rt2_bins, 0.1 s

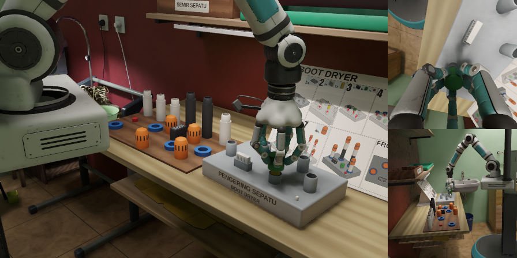R 546 -132 881, 2 0 -100, 96 -29 2, 33, tips 0 -21 146, 23 -7 146, 16 22 146, -15 21 146, -21 -6 145. Base. Camera -1 -692 1254, 47 80 -37, 87 -50 1

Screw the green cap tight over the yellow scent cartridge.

0 128 128 125 128 128 128 225 128 128 128 128 128 128 128 128 128 128 128 128 128 128 128 128 128 128
